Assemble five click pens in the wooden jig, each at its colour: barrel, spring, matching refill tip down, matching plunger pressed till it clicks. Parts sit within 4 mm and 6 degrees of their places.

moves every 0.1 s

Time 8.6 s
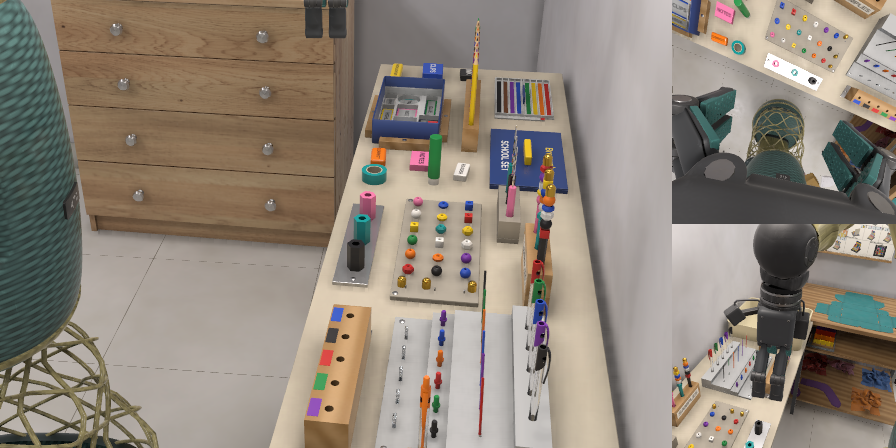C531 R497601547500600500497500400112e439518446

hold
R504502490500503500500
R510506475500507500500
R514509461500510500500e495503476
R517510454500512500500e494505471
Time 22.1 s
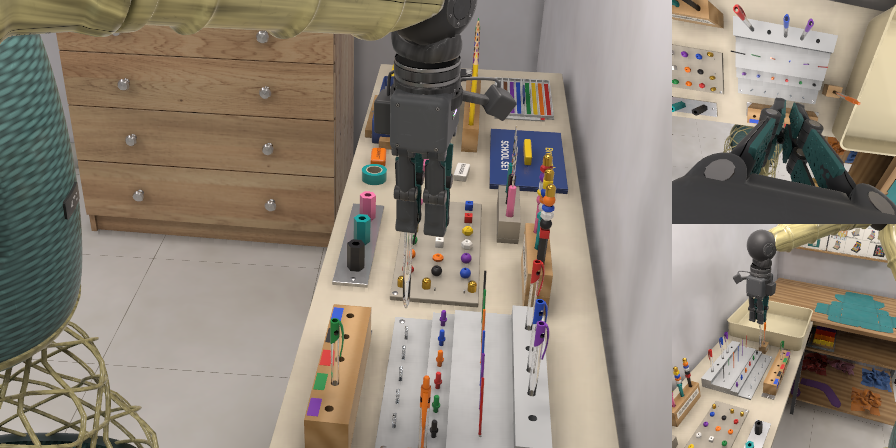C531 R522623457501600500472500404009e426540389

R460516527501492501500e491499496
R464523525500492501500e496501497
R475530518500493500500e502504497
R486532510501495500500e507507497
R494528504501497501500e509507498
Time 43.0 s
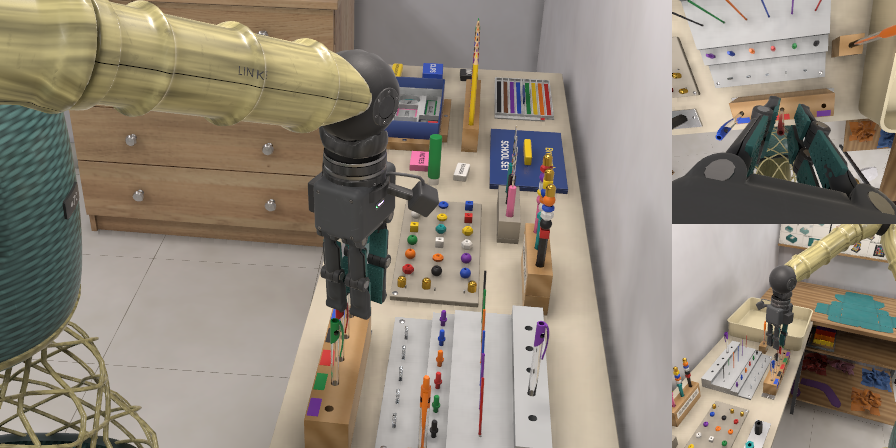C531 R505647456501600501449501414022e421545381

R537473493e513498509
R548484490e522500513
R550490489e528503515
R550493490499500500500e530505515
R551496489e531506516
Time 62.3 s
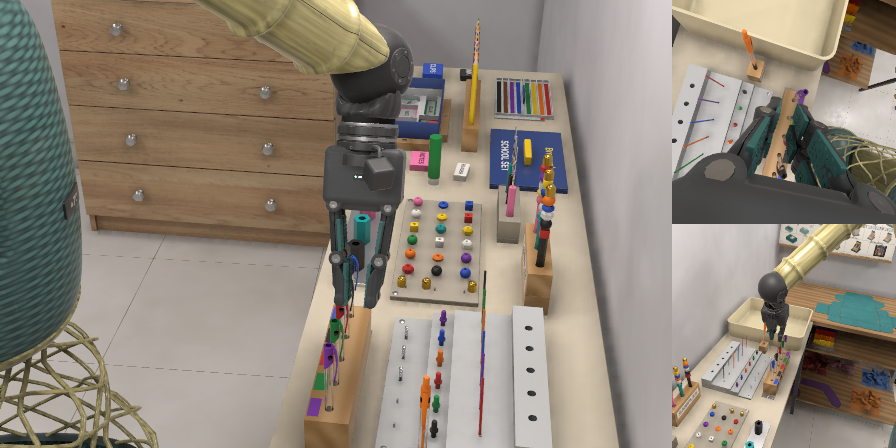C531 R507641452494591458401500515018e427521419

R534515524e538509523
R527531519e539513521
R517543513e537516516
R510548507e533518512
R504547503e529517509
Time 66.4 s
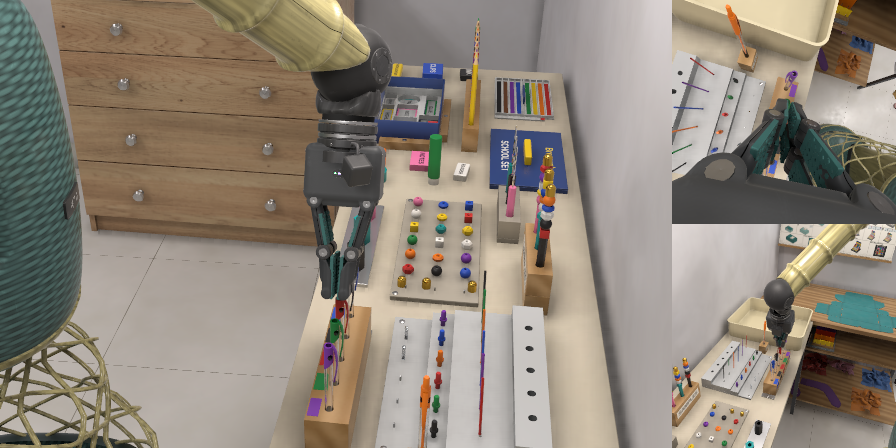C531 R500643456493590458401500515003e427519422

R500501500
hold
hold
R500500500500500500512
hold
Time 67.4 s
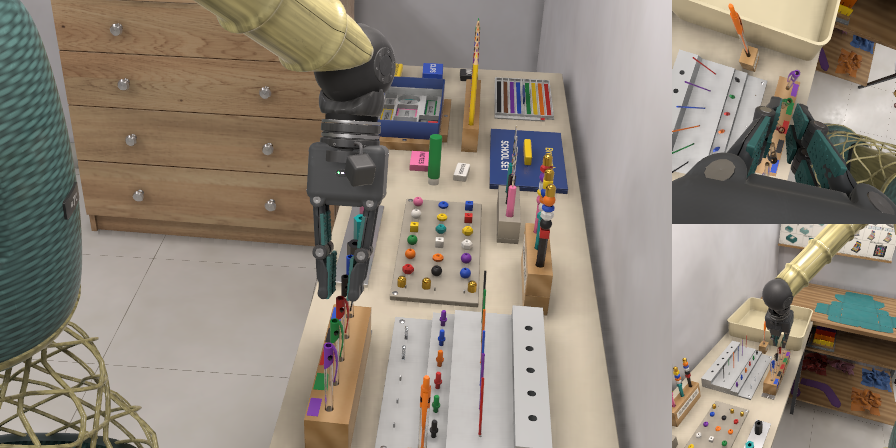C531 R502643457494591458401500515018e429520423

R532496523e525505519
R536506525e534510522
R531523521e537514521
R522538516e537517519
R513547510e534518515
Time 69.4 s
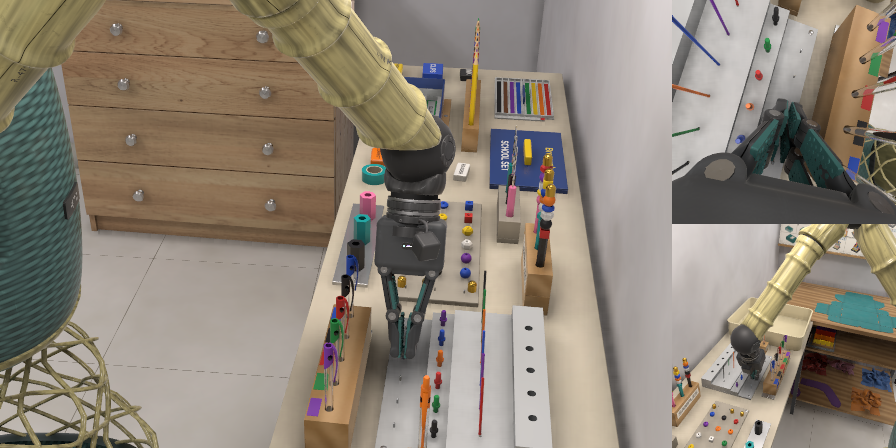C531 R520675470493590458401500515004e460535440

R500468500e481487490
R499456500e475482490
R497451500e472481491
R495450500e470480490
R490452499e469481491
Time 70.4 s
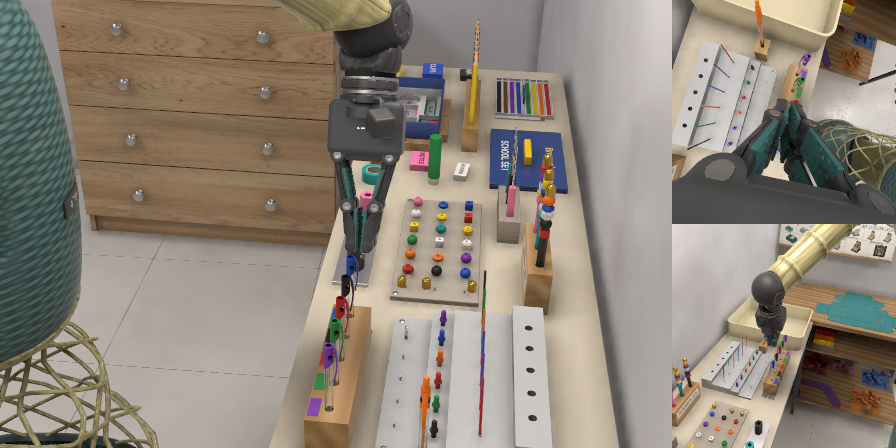C531 R505636467494591458401500514003e430518429

R489511498
R497509500
hold
hold
hold
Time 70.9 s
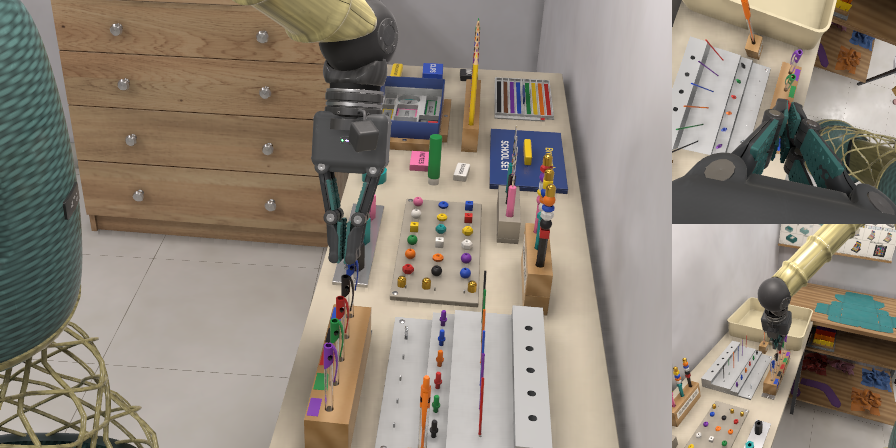C531 R502639467494590458401500515003e430518429

R500503500
R499506500
R499507500
R500507500
R500507500e505503497
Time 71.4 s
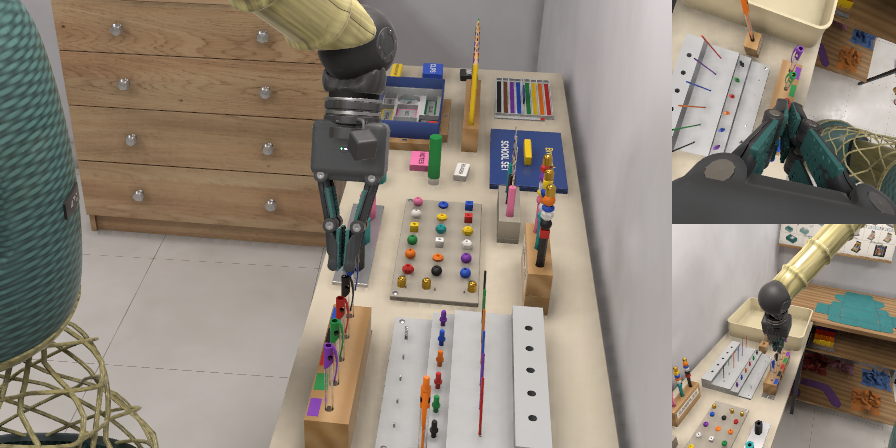C531 R502642467493590458401500515003e431518430

R500506500
R500503500
hold
hold
hold
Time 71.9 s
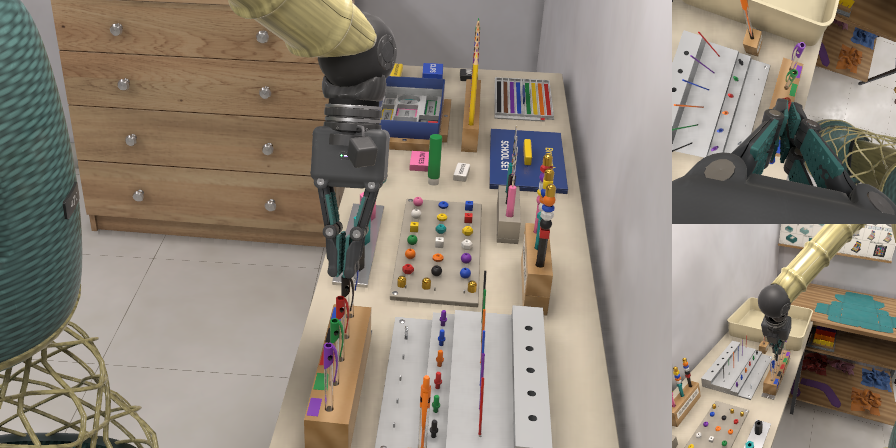C531 R502643467494590458401500515003e432519429

R500500500500500500512
hold
hold
hold
R502499502
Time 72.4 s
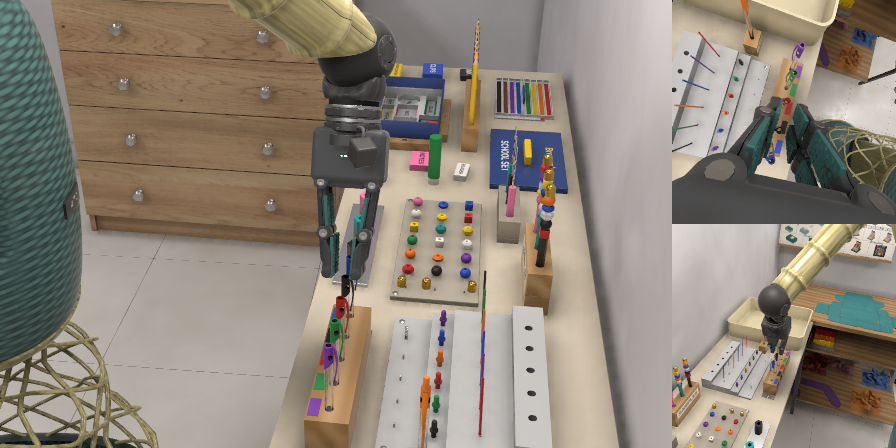C531 R502643467494590458401500515018e432519429

R511494508
R522491515
R532497521e523507518
R536508524e532513520
R531524520e536516521
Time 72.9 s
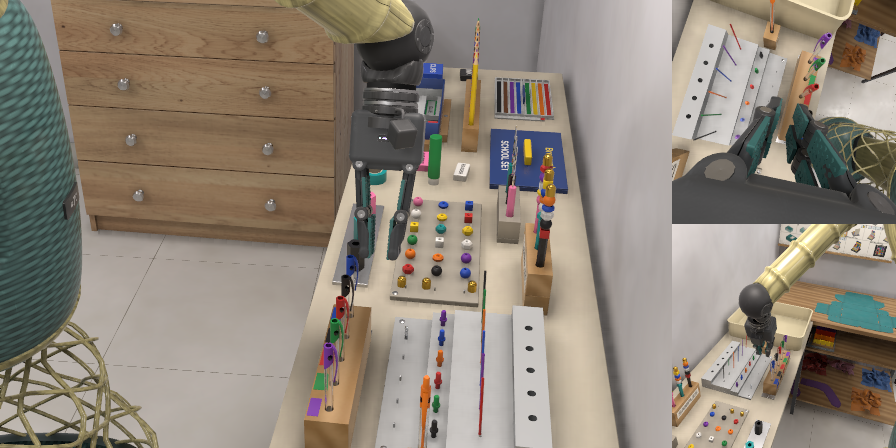C531 R515643475493590458401499515018e442522437

R522538514e535517519
R512546508e532518515
R506548504e528519512
R502545502e524517509
R500538501e520515507
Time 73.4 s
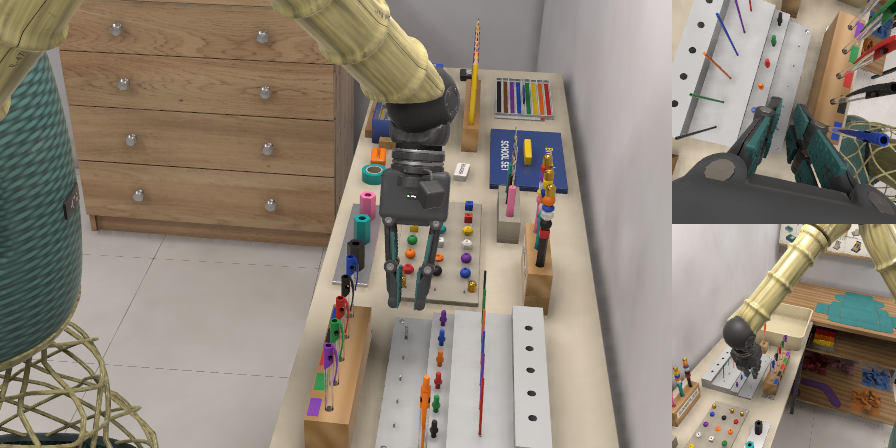C531 R521666479493590458401499515018e459532445

R499528500
R499519500
R500509500
R500502500
hold
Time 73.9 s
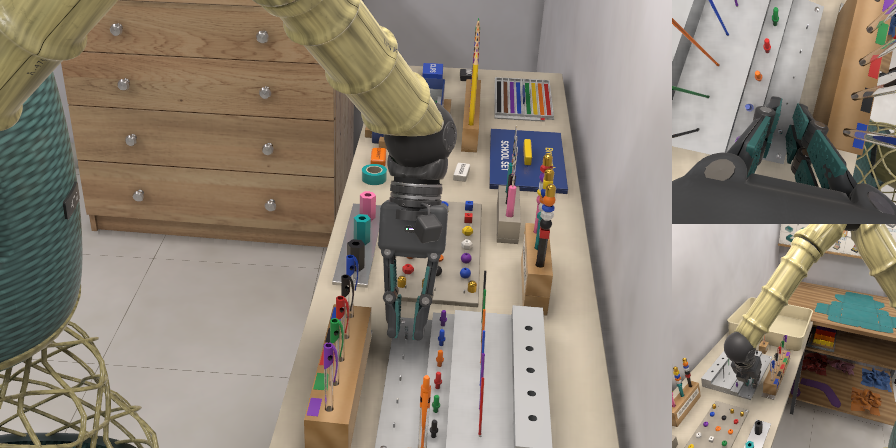C531 R521675479493590458401500515018e463536448

hold
R500500501500500500482
hold
hold
R500499500
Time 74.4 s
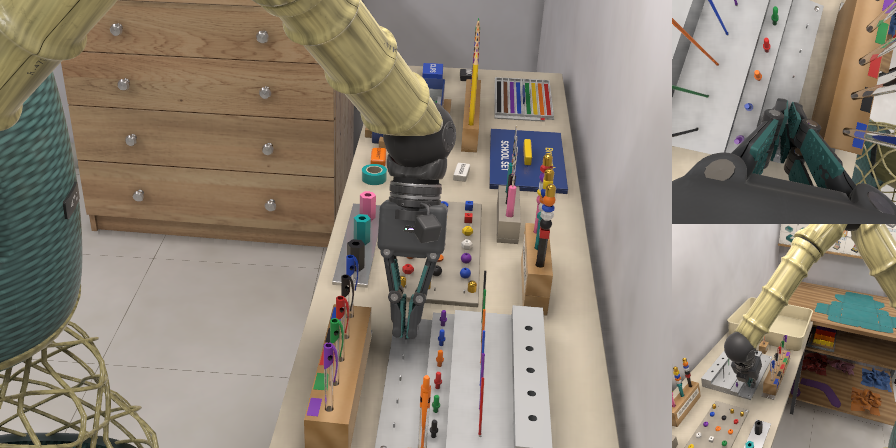C531 R521675480493590458401500515004e463536448

R500497500
R500483500e491493493
R500468500e482487489
R499456500e476482489
R497451500500500500500e473480490
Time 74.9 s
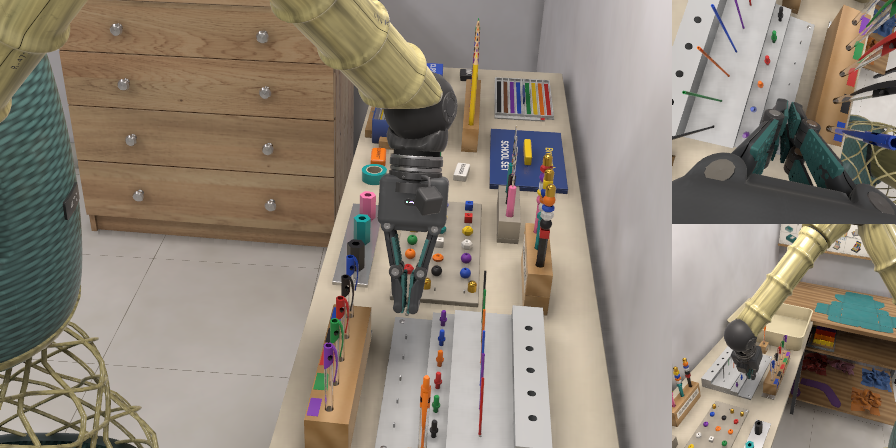C531 R521663479494591458401500515003e457531444

R495450500e472480490
R490452499e470481490
R482455497e467481488
R474462496e466482488
R468477496e470485489
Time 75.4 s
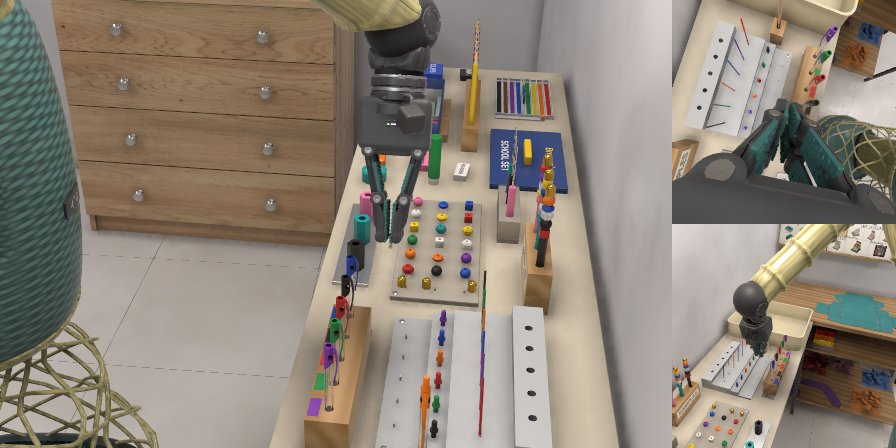C531 R515640478494591458401500514003e439520438

R467493496e477490490
R477506497
R489511498
R497509499
hold
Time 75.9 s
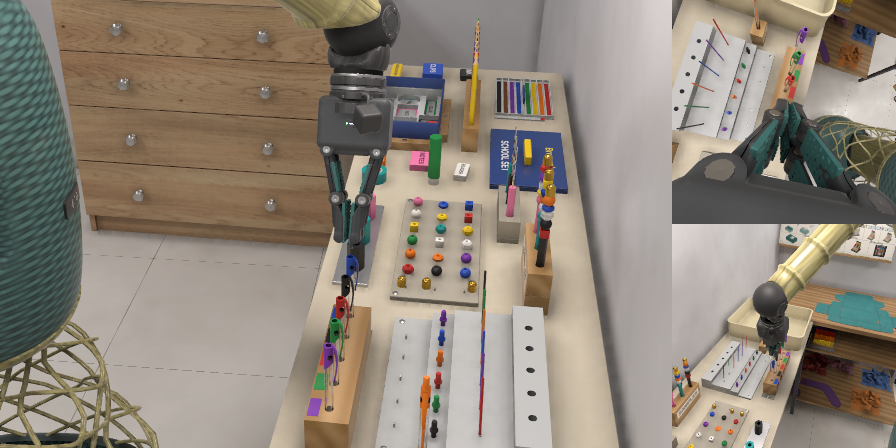C531 R504639477494591458401500515003e434517436

R499500501
hold
hold
R500503500
R500506500
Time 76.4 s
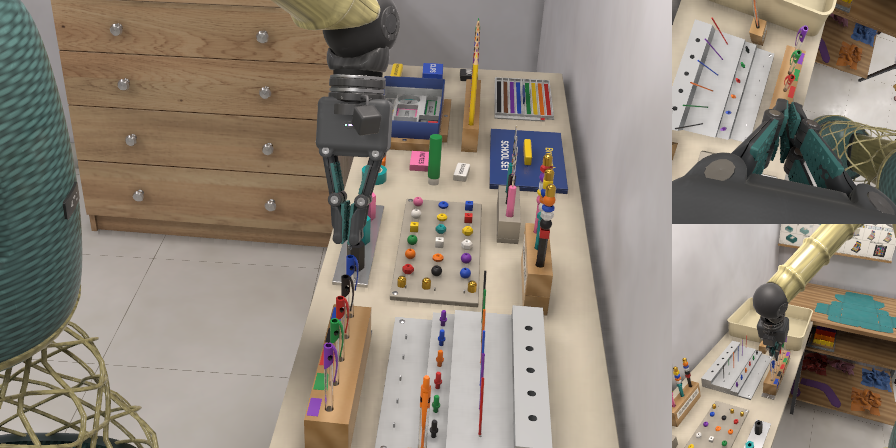C531 R503639477494591458401500515003e434517436

R500508500
R500507500
R500506500e505503498
R500506500
hold
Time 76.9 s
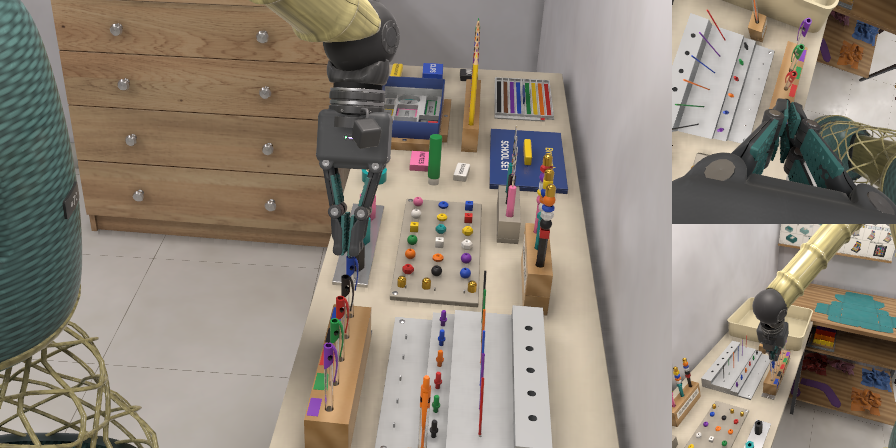C531 R503643477494591458401500515003e436519436

hold
hold
R500500500500500500512
hold
hold
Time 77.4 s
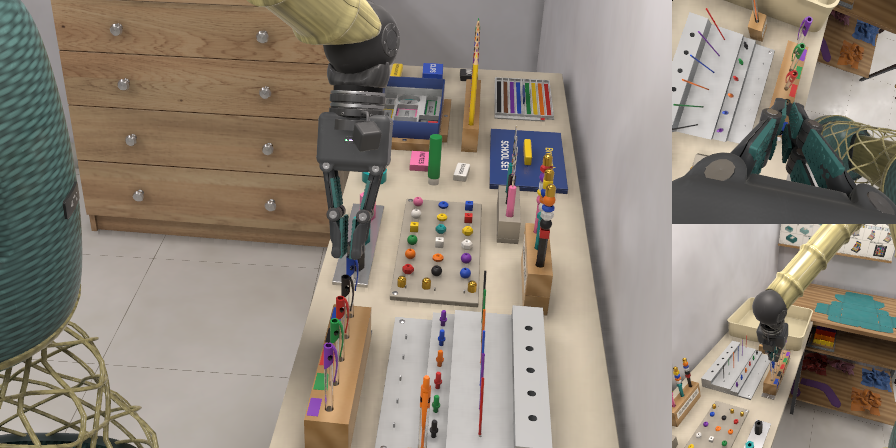C531 R503644477494591458401500515017e436519436

hold
R506495500
R518486499
R533483497e509506500
R545489495e519512501
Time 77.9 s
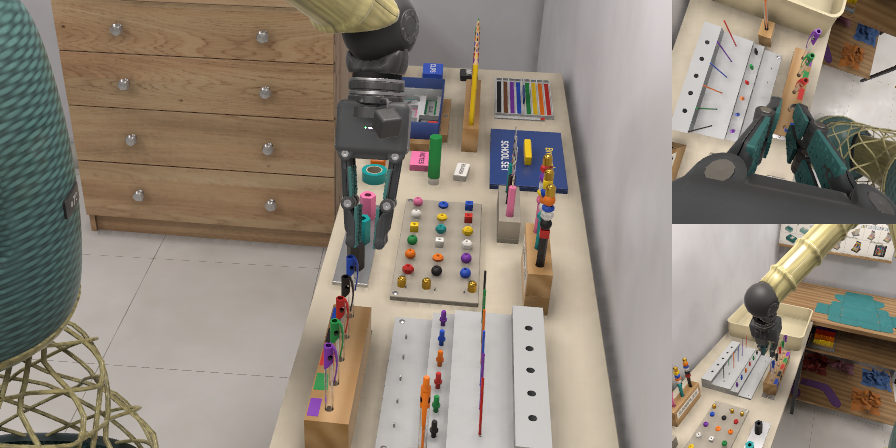C531 R511639476494591458401500515018e438520436

R552496494500500500503e526515505
R554498494500500500503e529516507
R550505495e531518508
R546517495e533522509
R536529496e530522508
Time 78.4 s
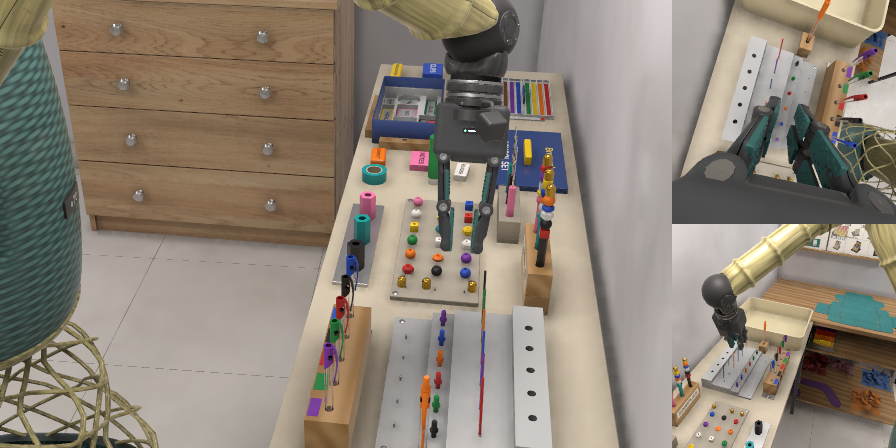C531 R538641473492591459401499515021e454530440

R521537498e525519507
R508535500e518514505
R501526500e511510503
R500516500500499499500e505506501
Re502502500
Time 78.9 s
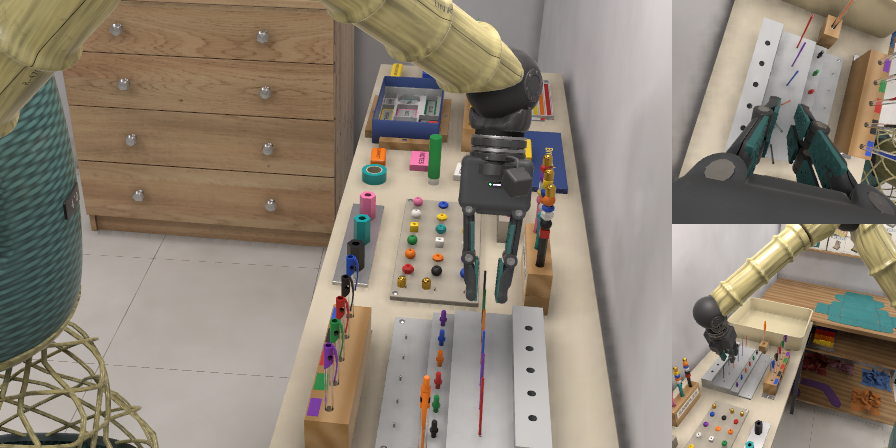C531 R544656472493591458401499515021e463537442

R499501501
hold
hold
hold
R500500500500500500479
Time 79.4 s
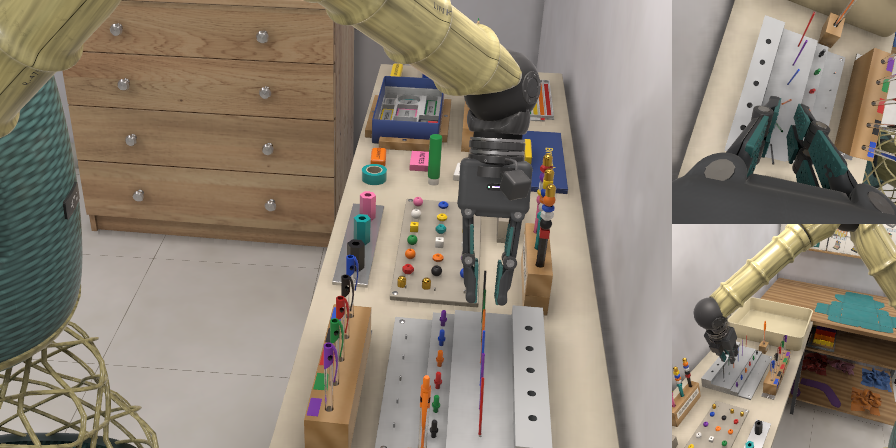C531 R544656472494591458401500514021e463537442

hold
hold
hold
R499497500
R499482500
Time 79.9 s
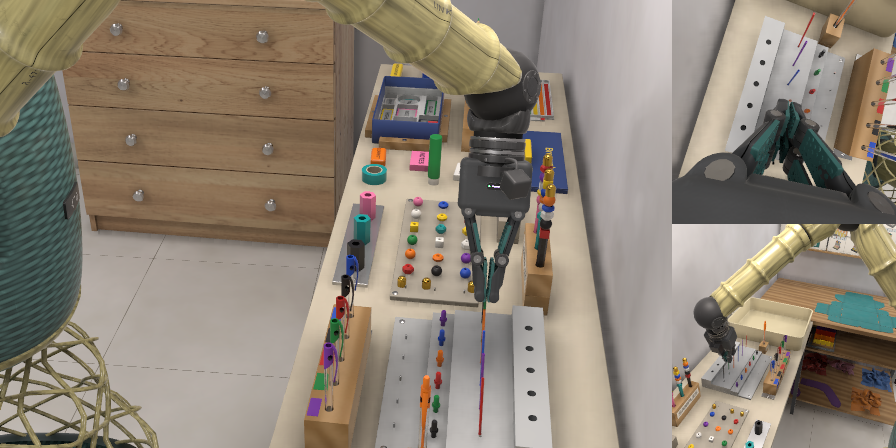C531 R544656472494591458401500514001e463537442

R499465500e486488496
R497452500e480485493
R494449497e477483492
R487451493500500501500e472481489
R478454488e468481484
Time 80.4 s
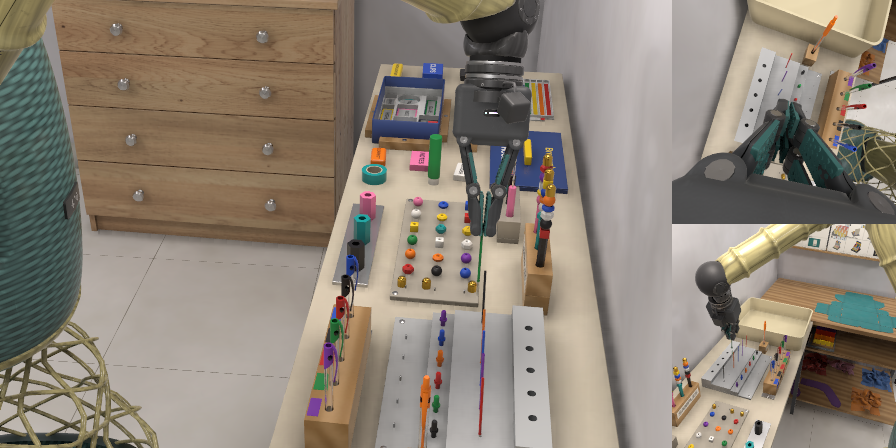C531 R539630470494591459401500514001e451528438

R469462482501501501500
R463470478
R459480476e460486473
R456487475500500502500e460490470
R454494474e460493470
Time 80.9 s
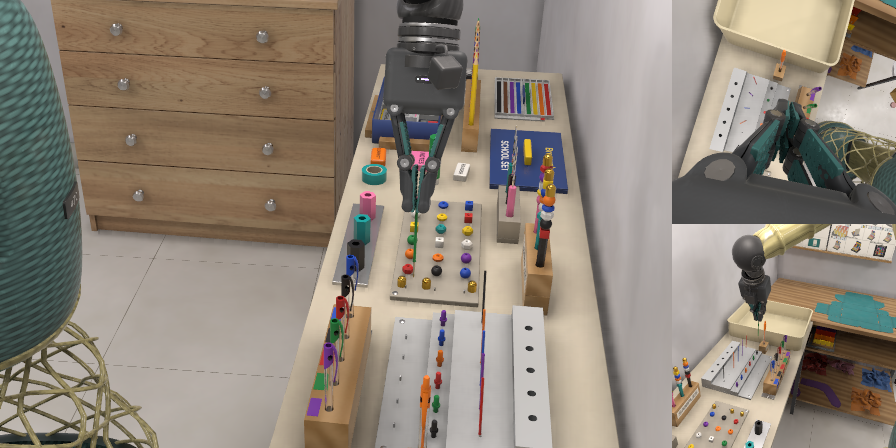C531 R518618457493591460401498514001e430520424

R454498473e459496470
R458501476e463498472
R464504480500501501500e470500476
R476508487
R487510492500500501500
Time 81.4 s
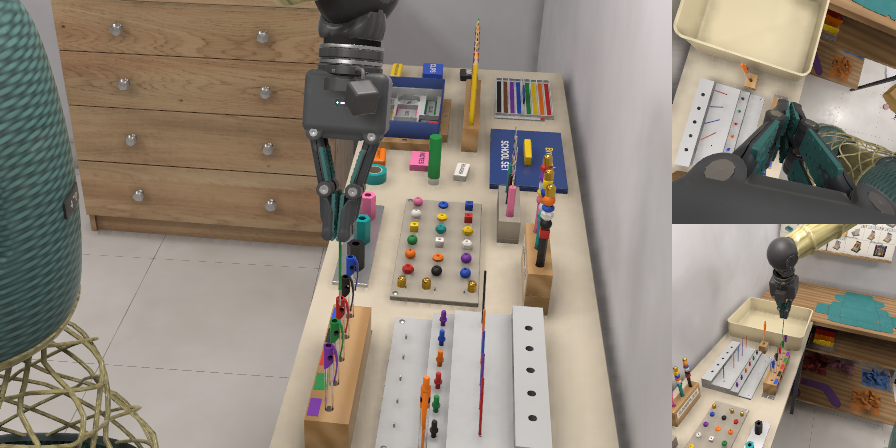C531 R501619447492592461401498515001e412519410

R495508497
hold
hold
hold
R500502501
R500505501
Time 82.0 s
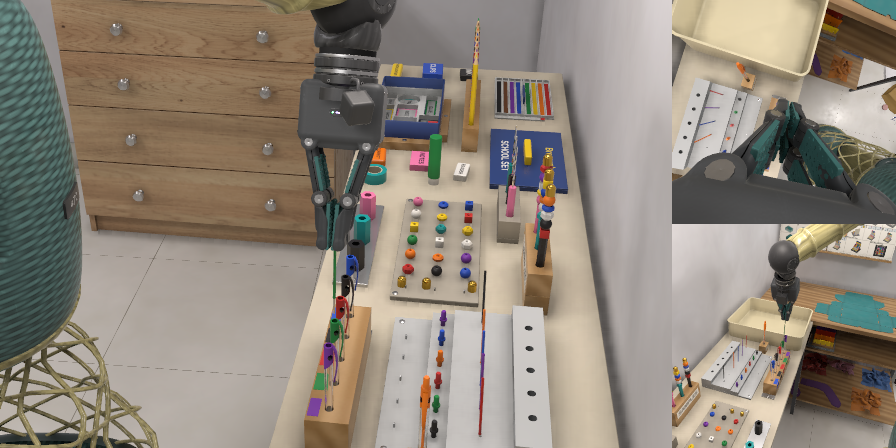C531 R499622446492592461401497514001e412519410

R500508501
R500511500
R500518500e509505497
R500525501e512507497
R500530500e515506499
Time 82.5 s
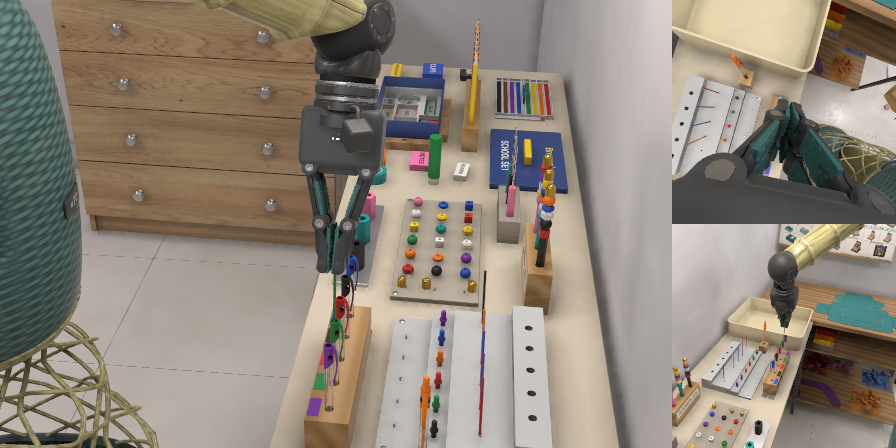C531 R499630446492591460401497514001e416521410

R499532500e516506500
R499529501501500500500e515506501
R500523501e513506501
R500512501e507503500
Re502501499
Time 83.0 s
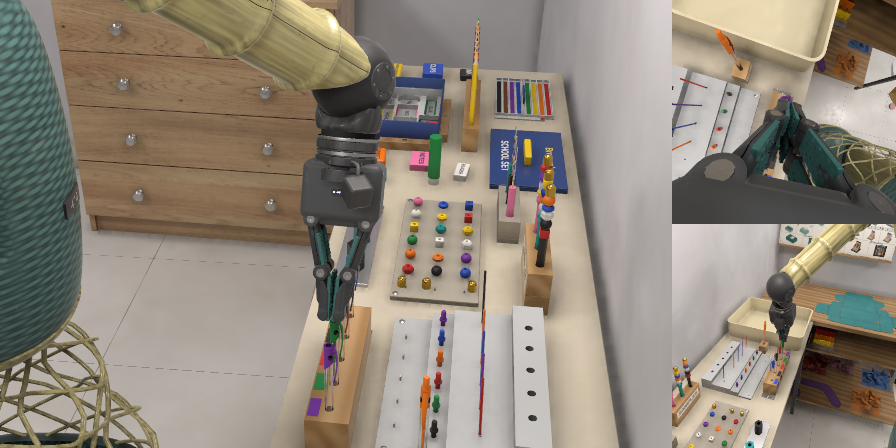C531 R499643447491592461401497514001e423523410

hold
hold
R500500500500500500514
hold
hold
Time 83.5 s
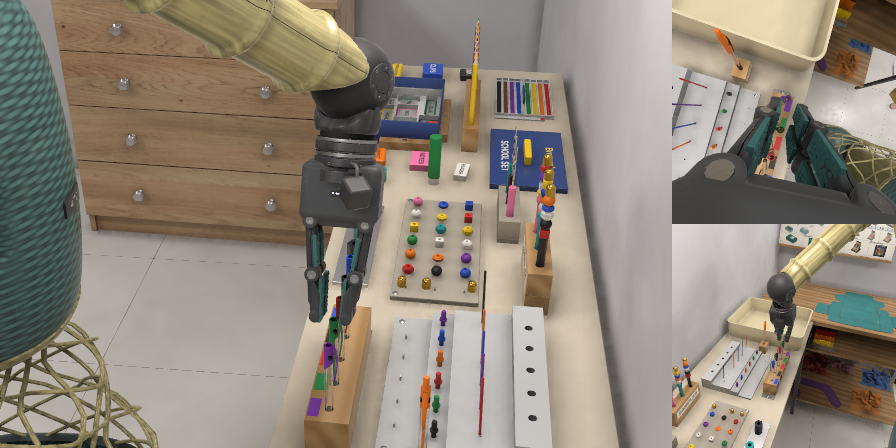C531 R499643447492592461401497514020e423523410

hold
R503499500
R515495499
R528491497499500500500e514503506
R540493496499500499500e522507508
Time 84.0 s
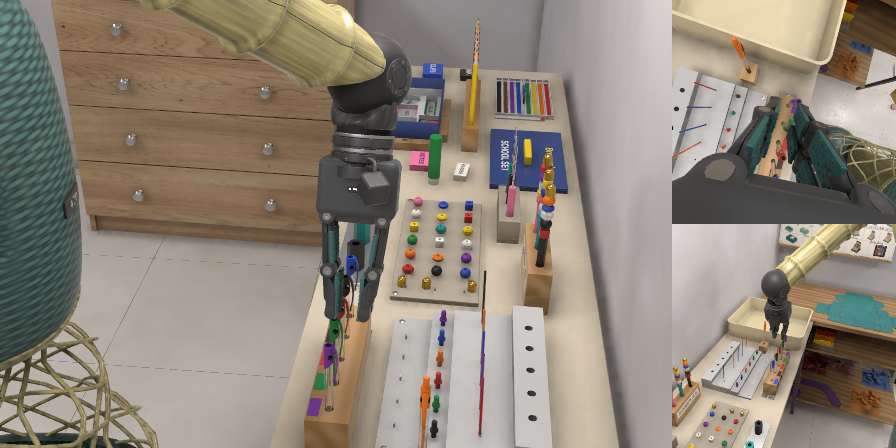C531 R505641446492592461401497515020e426524411

R548496496499500499500e528509511
R551498495499500499500e531511513
R551501495e532512513
R548508495498499498500e533515513
R544517496e533517512
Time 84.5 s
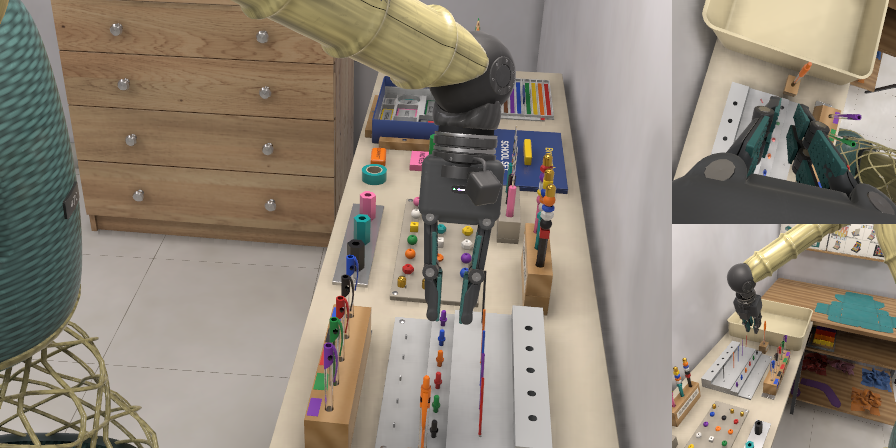C531 R532642443492591459401499515020e443530418

R528527498e527516508
R511532499e520513504
R501528499e513509502
R500520500e508506501
R500510501500500499500e504503500
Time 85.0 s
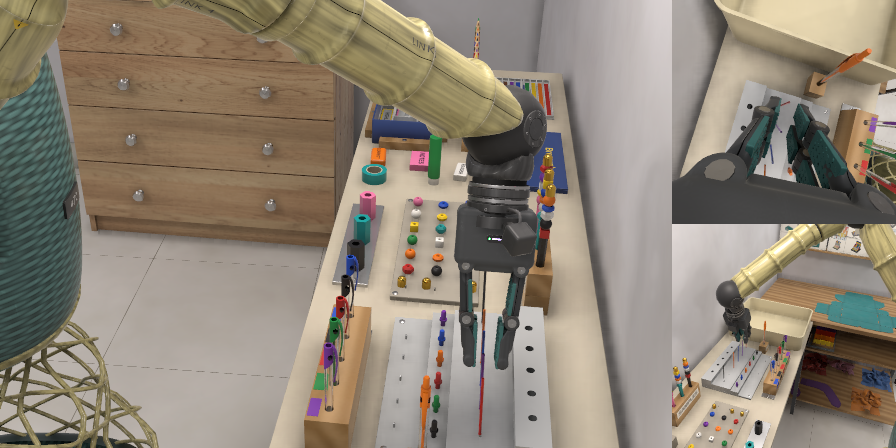C531 R539655442493591458401499515020e453537420

Re501501500
hold
hold
R500500500500500500480
hold
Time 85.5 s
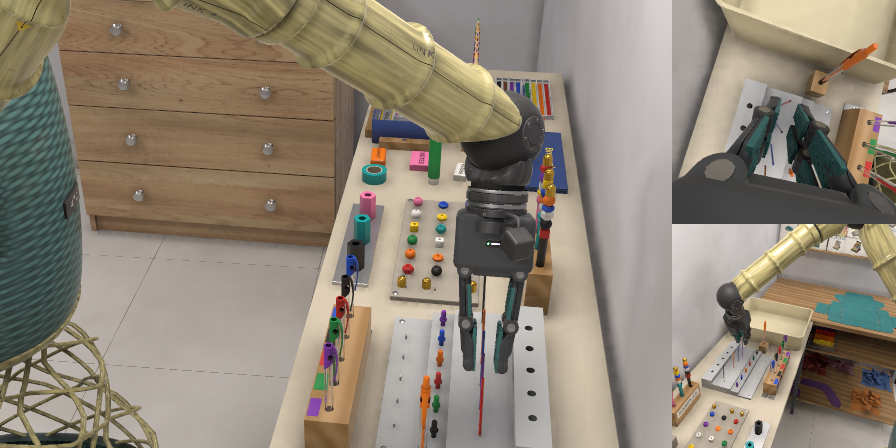C531 R539656442494591458401500515018e454537420

hold
R500500501
R500497501
R500481501
R499463501e484488497
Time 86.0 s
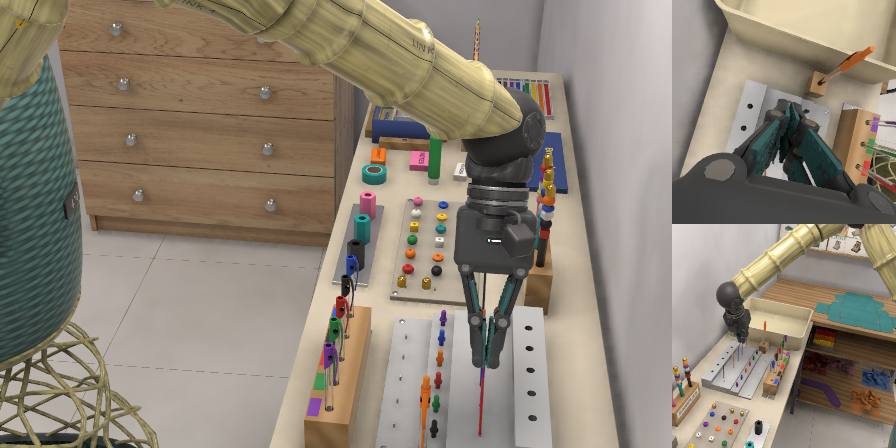C531 R539654442494591458401500515001e452536421

R496450500e477485494
R492447499e474484495
R485448498501500501500e469482493
R475452497e465482491
R464460494e459483487
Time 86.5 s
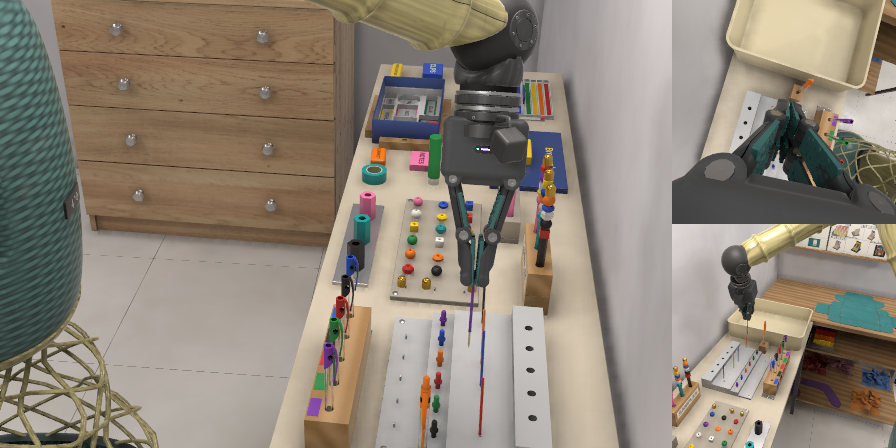C531 R533627441494591459401500514001e436527416

R455470493500500501500e456486483
R449482492501501502500e455489480
R447491492e456492480
R450499492e460496480
R456503493500500502500e466499482
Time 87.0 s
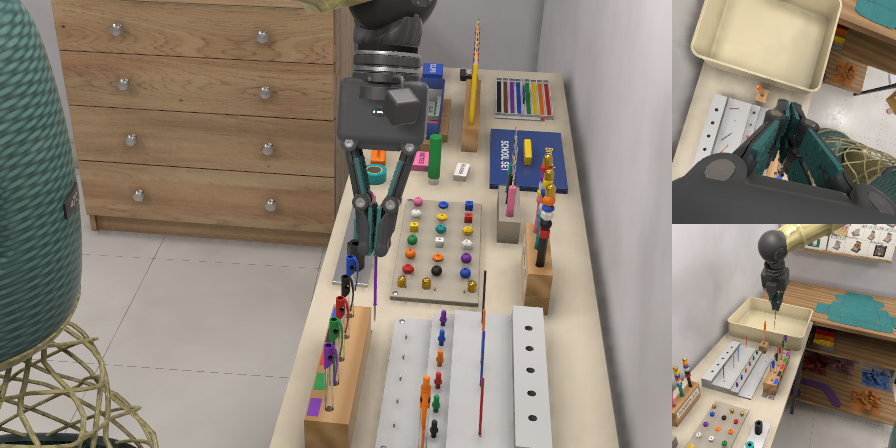C531 R507617437493592460401499514001e412521406

R469508496e479501488
R483512498
R494509499500501501500
R498503500
hold
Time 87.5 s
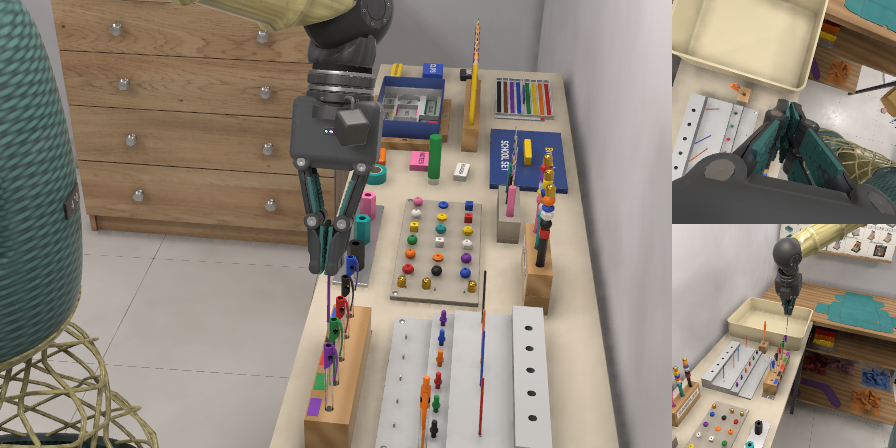C531 R498621436491592461401497515001e407522402

hold
R501502501
R501505500
R500508500
R500511500
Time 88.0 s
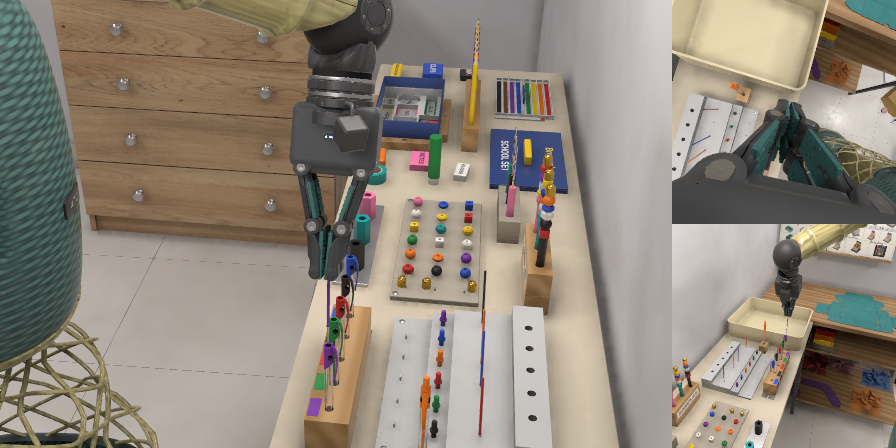C531 R498623436491592461401497515001e407522402

R500518501e508504496
R500525501e512506495
R500531500e515507497
R500532500e515506499
R500529501e514506499
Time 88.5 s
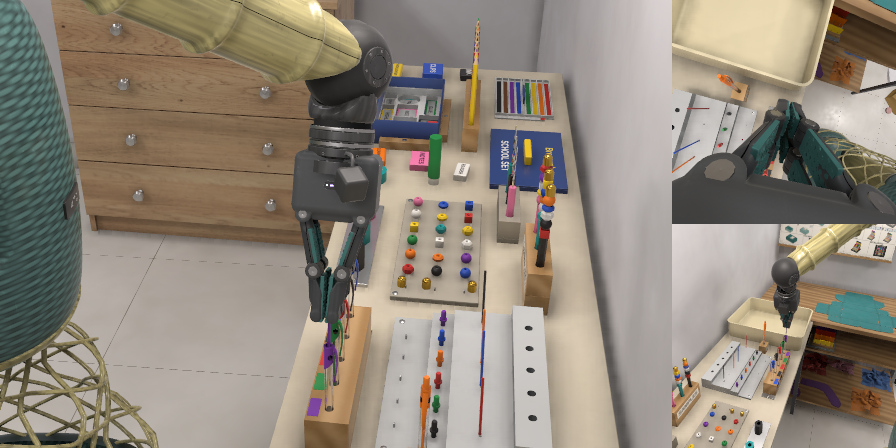C531 R498637436491591460401497515001e414525402

R499523501
R500513500
hold
hold
hold
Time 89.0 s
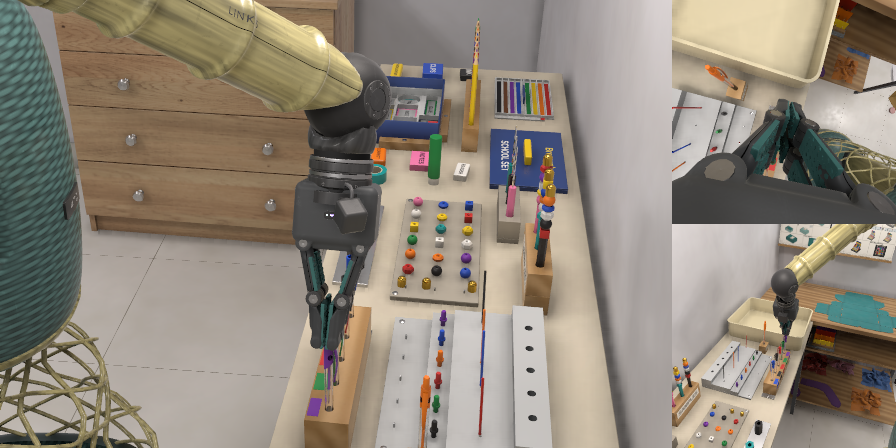C531 R498643436492592461401497515001e418526402

R500500501500500500514
hold
hold
hold
R502499500
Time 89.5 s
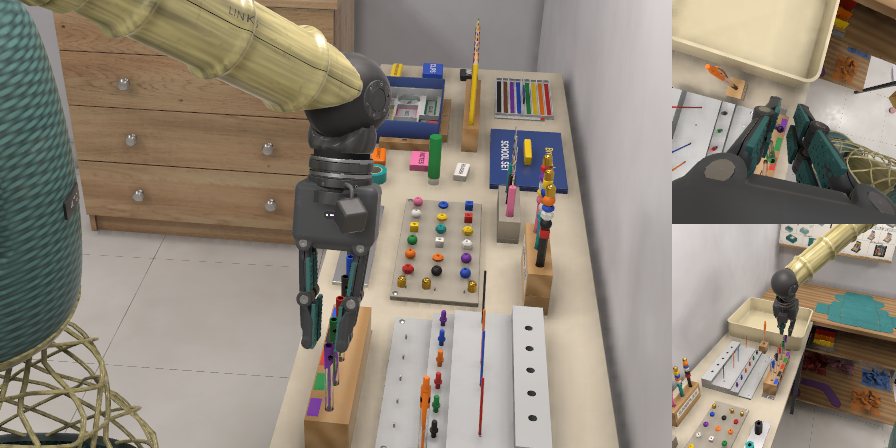C531 R498643436492592461401497515020e418526402

R514494499
R528490498e514502505
R540492498499500499500e523505508
R547497496e530507511
R550500496499500499500e534509514
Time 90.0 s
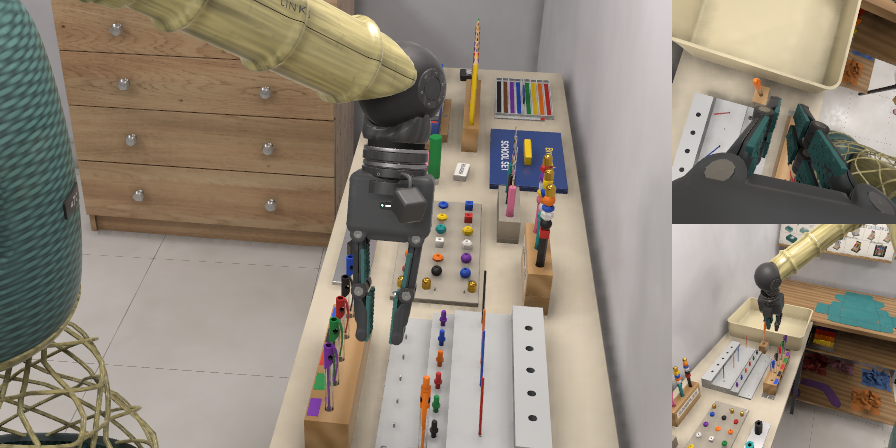C531 R514640434492591460401498515020e427528406

R551502496499499499500e535511514
R549509496499499498500e536514514
R544517497e535516513
R528527498499500499500e529515509
R512532499e521513504
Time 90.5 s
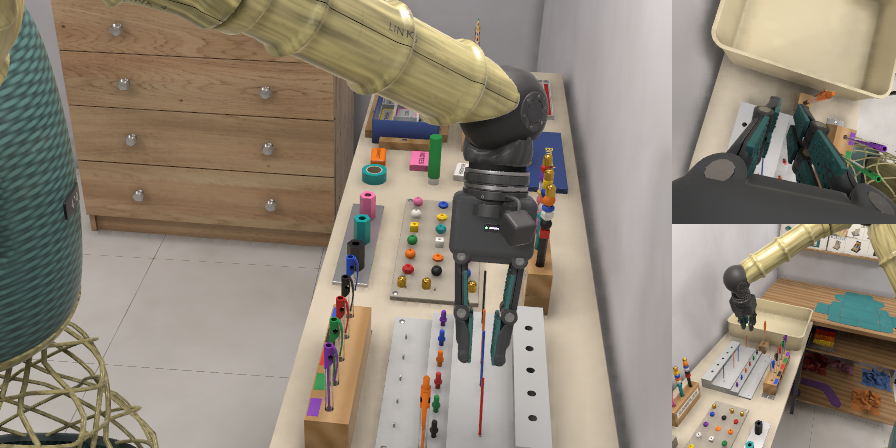C531 R536646433493591459401499515020e446536413

R503528500e513509501
R500519500e507506500
R499510500e503503500
Re500501499
R500499501500500499500
